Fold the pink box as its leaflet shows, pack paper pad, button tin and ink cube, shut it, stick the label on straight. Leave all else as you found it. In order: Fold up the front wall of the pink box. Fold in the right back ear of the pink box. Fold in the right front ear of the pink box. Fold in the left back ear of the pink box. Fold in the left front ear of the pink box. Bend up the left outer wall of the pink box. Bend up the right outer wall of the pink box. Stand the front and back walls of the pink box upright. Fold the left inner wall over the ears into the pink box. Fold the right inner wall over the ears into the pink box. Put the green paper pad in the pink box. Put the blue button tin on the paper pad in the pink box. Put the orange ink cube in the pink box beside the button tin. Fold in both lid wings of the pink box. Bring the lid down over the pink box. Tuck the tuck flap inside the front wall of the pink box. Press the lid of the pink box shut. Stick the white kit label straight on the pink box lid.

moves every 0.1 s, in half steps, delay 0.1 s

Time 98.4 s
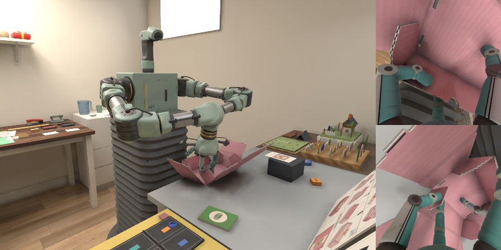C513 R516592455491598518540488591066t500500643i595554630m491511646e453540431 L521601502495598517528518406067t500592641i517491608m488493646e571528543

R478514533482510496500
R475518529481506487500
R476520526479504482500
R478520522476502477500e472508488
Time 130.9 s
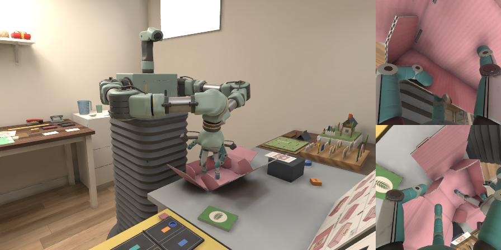C513 R519579438496597525540478589102t500466646i595555629m471517646e451522427 L526601488494598518527518406065t500588645i517491608m487492648e566520533

R496554518
R499550516
R499546515
R499532510
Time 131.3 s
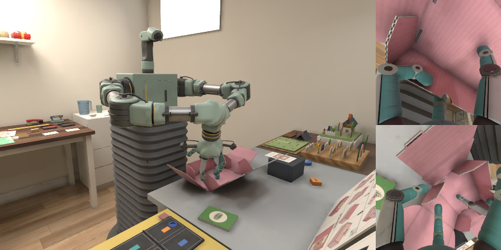C513 R518588441496597525541479589102t500466646i595555629m471517646e450528427 L526601488494598518527518406065t500588645i517491608m487492648e566520533

hold
R499506504
hold
hold
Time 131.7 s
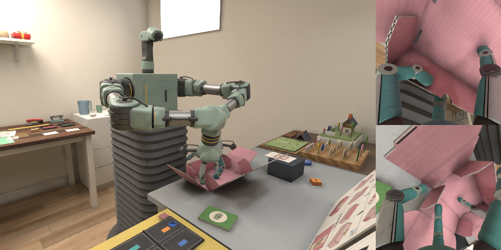C513 R518591442496597525541479589102t500466646i595555629m471517646e450531427 L526601488494598518527518406065t500588645i517491608m487492648e566520533

hold
Rt500510500m509495500
Rt500510502m508496501
Rt500510502m509495500
Rt500513500m510494499
Rt500515497m511493497
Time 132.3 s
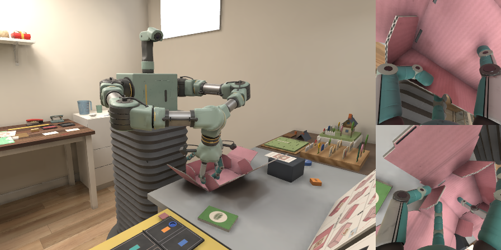C513 R518591442496597525541479589090t500476648i595555629m479513647e450531427 L526601488494598518527518406065t500588645i517491608m487492648e566520533

Rt500517496m511493497
Rt500514495m511494496
Rt500509497m511494496
Rt500512495m511493495
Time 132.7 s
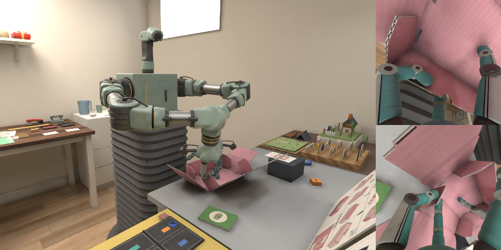C513 R518591442496597525541479589069t500494645i595555629m491507645e450531427 L526601488494598518527518406065t500588645i517491608m487492648e566520533

Rt500515494
Rt500517492
Rt500517491
Rt500515489
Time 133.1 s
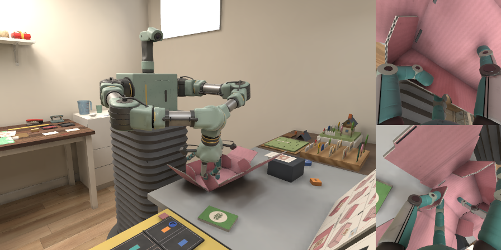C513 R518591442496597525541479589067t500498645i595555629m492509646e450531427 L526601488494598518527518406065t500588645i517491608m487492648e566520533

Rt500513488
hold
R501496504
R498498512494502506500
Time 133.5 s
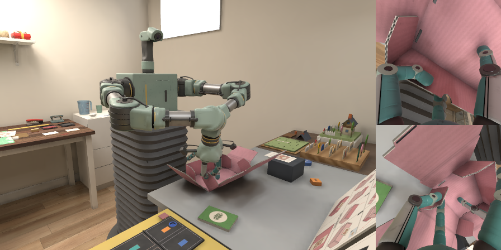C513 R518592442496597525540479589066t500500643i595555629m492511646e450531427 L526601488494598518527518406065t500588645i517491608m487492648e566520533

R496500524488506511500
R493504533484508516500
R491506537484508516500
R489510537485504512500
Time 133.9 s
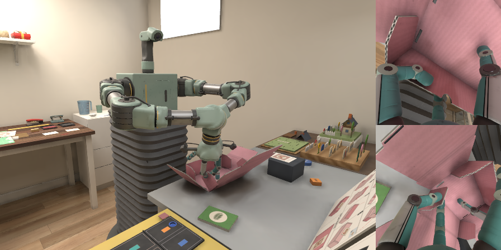C513 R518592444492597521543484589066t500500642i595555629m492511646e452530428 L526601488494598518527518406065t500588645i517491608m487492648e566520533

R489512537487500506500
R492516535489502500500
R494518536491504497500
R495522534491506490500
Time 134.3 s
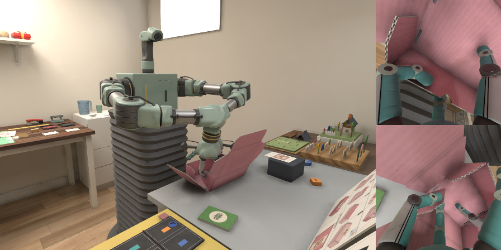C513 R516594449488598514545493589066t500500642i595555629m491510646e454530429 L526601488494598518527518406065t500588645i517491608m487492648e566520533

R495522532491504484500
R496518524
hold
hold
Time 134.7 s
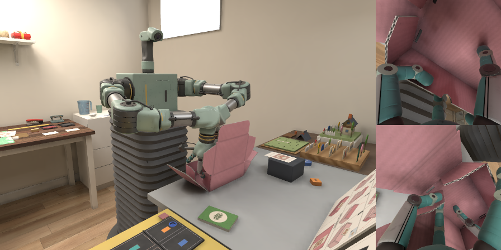C513 R516597453495600508547495588067t500501641i595555629m489509646e452534428 L526601488494598518527518406065t500588645i517491608m487492648e566520533

hold
hold
R498502506502500501500t500498501i495497505
Rt500496502i487493510
